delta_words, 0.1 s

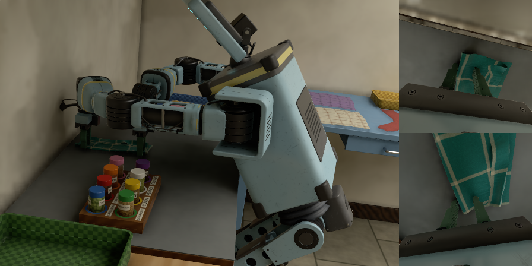R -136 704 1638, 0 100 0, 9 0 100, 32. L -337 703 1649, -2 100 -1, 11 1 99, 32. Base. Camera 720, 4 35 94, 99 -11 0

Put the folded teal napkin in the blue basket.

R left 1 down 3 tipaway 0 L down 4 near 1 tipaway 0 B500500500
